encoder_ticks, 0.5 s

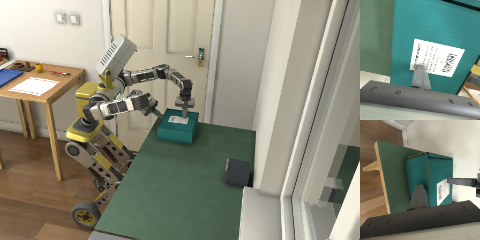R joints 113 6 -102 129 55 -88 26, 372 47 70, 75 16 -64, 63 14 77, 0. L joints 107 11 -95 66 105 -94 -36, 520 39 97, 2 0 -100, -100 2 -2, 0. Torso joints 221. Base. Camera 793 -1731 1124, -14 85 -51, 98 19 5
3328,2116,884,3515,2671,1046,2346,0,3260,2179,962,2802,3237,981,1634,0,221,0,0,2048

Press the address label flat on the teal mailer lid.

3328,2117,883,3513,2670,1047,2344,3,3262,2214,970,2902,3243,985,1697,0,221,0,0,2048
